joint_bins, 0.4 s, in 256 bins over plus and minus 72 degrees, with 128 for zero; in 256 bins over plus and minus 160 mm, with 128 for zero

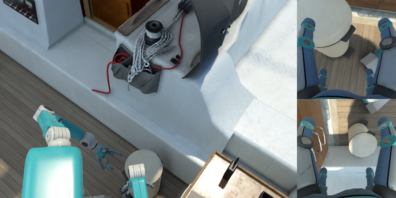R joints 104 25 -66 95 95 -97 2, 418 21 773, 0 0 -100, 0 100 0, 126, tips 0 -73 123, 72 0 123, 0 72 123, -72 0 123. L joints -26 53 -16 124 -139 20 -57, 288 313 467, 60 -43 -67, -2 -85 52, 126, tips 0 73 123, 73 0 124, 0 -73 123, -72 0 123. Torso joints 187. Camera 376 -470 2248, 9 56 -82, 99 -13 2

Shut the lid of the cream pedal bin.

done
